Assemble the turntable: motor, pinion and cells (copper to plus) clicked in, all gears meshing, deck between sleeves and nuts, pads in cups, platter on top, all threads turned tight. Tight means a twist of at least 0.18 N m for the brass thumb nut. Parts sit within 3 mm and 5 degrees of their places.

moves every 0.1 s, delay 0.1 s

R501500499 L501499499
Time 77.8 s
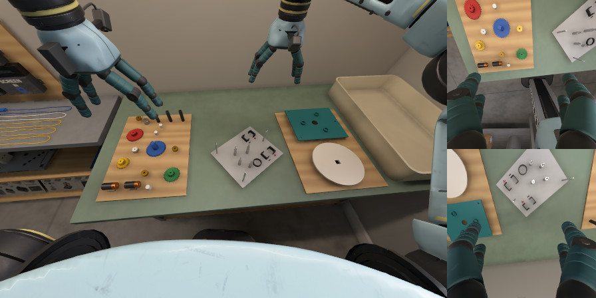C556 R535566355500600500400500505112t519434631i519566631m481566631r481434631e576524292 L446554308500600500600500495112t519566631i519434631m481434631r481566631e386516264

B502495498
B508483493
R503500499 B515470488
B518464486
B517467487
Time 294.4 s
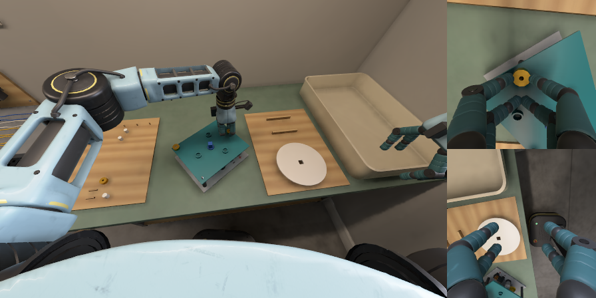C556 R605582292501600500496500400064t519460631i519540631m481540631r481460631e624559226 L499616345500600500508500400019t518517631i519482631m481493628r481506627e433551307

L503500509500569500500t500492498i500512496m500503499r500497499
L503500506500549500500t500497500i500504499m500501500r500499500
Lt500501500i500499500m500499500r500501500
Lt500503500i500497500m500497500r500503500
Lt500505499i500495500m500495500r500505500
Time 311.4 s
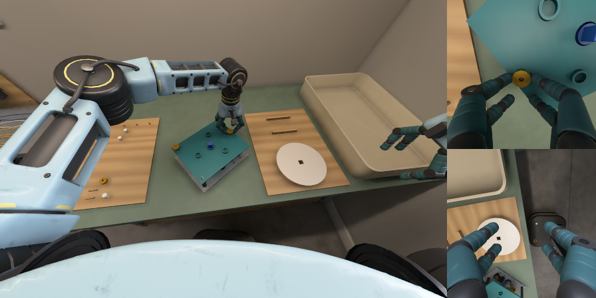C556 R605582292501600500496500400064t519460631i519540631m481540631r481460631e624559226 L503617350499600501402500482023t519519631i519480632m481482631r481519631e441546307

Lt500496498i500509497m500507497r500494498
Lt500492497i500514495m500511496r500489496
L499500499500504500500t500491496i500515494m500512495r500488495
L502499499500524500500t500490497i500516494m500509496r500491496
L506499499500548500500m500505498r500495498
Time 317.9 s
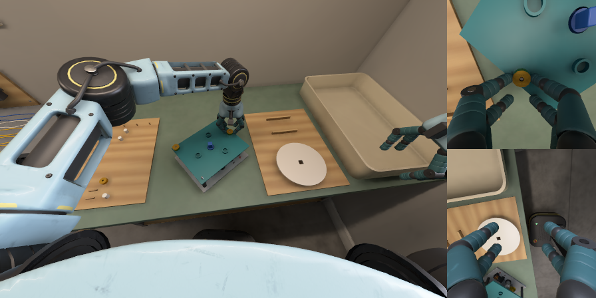C556 R605582292501600500496500400064t519460631i519540631m481540631r481460631e624559226 L503618350499600501400499497022t518519631i519481631m481481631r481520631e441547307

Lt500496498i500509497m500506498r500494498
Lt500492497i500514495m500511496r500489496
Lt500490496i500516494m500512495r500488495
L499499499500504500500i500516494m500510496r500490496
L503499499500524500500t500490497m500505498
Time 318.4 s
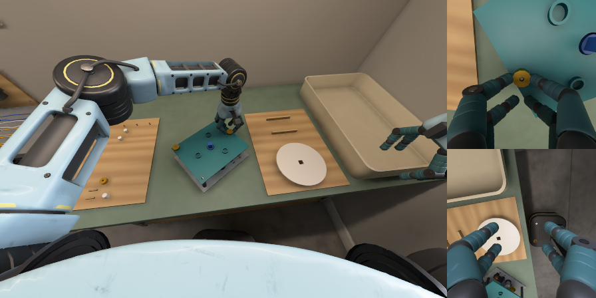C556 R605582292501600500496500400064t519460631i519540631m481540631r481460631e624559226 L502618350499600501403499475020t518518631i519482631m481491628r481510628e441546307

L507499499500548500500r500497499
L509499497499566500500
L510499495499573500500
L509499493500574500500
L508499491500574500500
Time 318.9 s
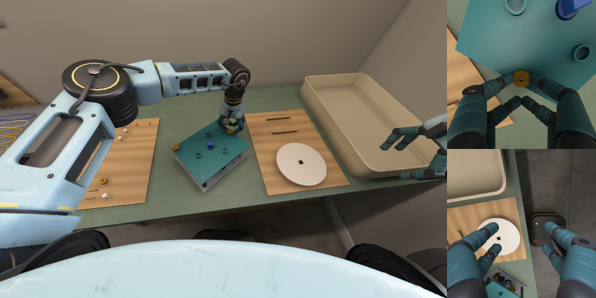C556 R605582292501600500496500400064t519460631i519540631m481540631r481460631e624559225 L505618349499600500408499540019t518517631i519482631m481494627r481507627e443548307

L505499489500574500500
L503499488500575500500
L500499487500575500500
L498499487500575501500
L495499488500574501500
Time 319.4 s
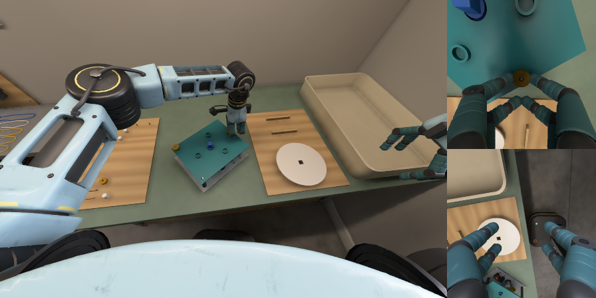C556 R605582292501600500496500400064t519460631i519540631m481540631r481460631e623559225 L508618345500600501496499600019t518517631i519482631m481494627r481507627e442549307

L493499489500574501500
L491499491499574500500
L489499492499574500500
L488499495499574500500
L487499497500575500500e489500500
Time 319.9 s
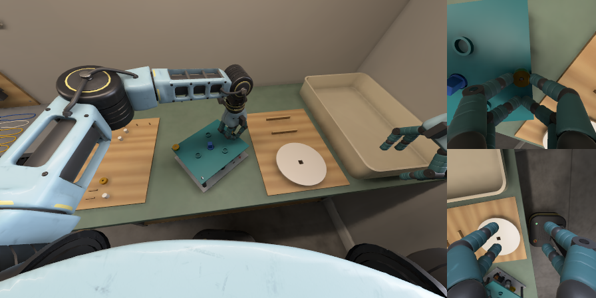C556 R605582292501600500496500400064t519460631i519540631m481540631r481460631e624559226 L506618341500600500588500548019t518517631i519482631m481494627r481507627e438550307

L487499500500575500500e491500500
L487499502500572500500e492500500
L490499503500561500500e495500500
L492499503500548500500
L494499503500538500500
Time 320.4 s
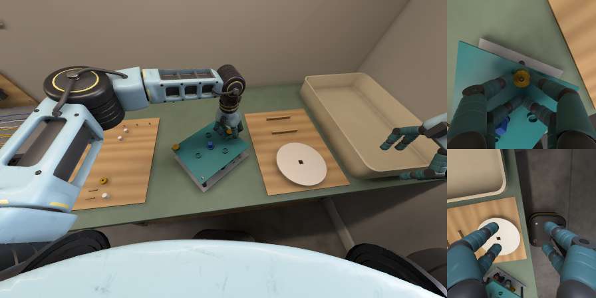C556 R605582292501600500496500400064t519460631i519540631m481540631r481460631e624559226 L501618341500600500584500446019t518518631i519483631m481494627r481507627e433550307

L495499503500534500500
L495499504500533500500
L496499504500533500500
L496499504500533500500
L497499504500534500500
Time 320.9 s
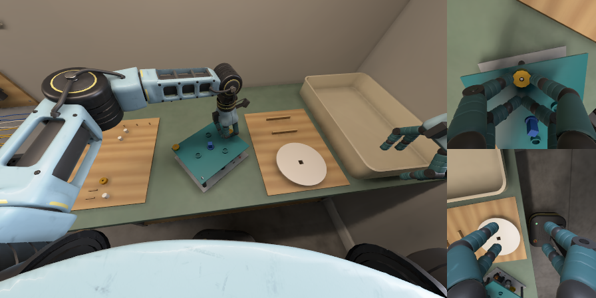C556 R605582292501600500496500400064t519460631i519540631m481540631r481460631e624559226 L499618343500600500545500411019t519518631i519483631m481494627r481507627e432551307

L497499505500534500500
L498499504500532500500
L499499503501522500500
L499499501501512500500
L499499499500499500500
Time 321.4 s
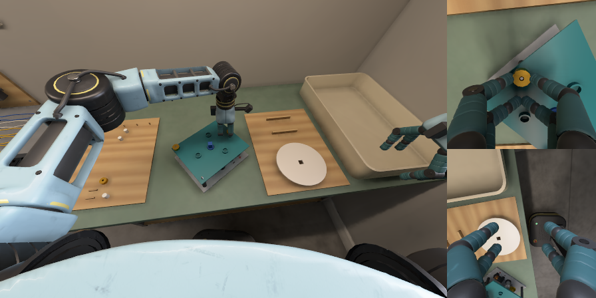C556 R605582292501600500496500400064t519460631i519540631m481540631r481460631e624559226 L499618345500600500501500400019t519518631i519482631m481494627r481507627e433552307

hold
hold
hold
hold
L499499499500496500500
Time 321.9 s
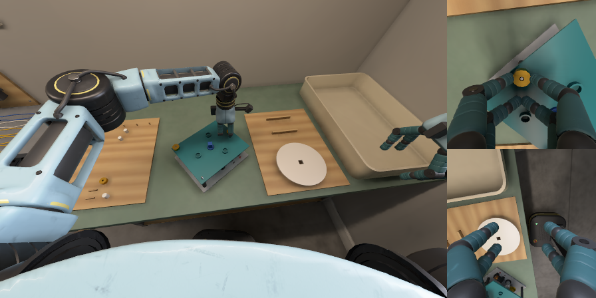C556 R605582292501600500496500400064t519460631i519540631m481540631r481460631e624559226 L499618345499600500502500400019t519518631i519483631m481494627r481507627e433552307

L499499498500493500500t499484493i501524489m500510495r500490495
L499499499500496500500t499478490i501532483m500518490r500482490
L499499500500502499500i501532482m500518489r500481489
L499499501500507499500t500478490i501532482m500518489
L498499501500509500500i501532482
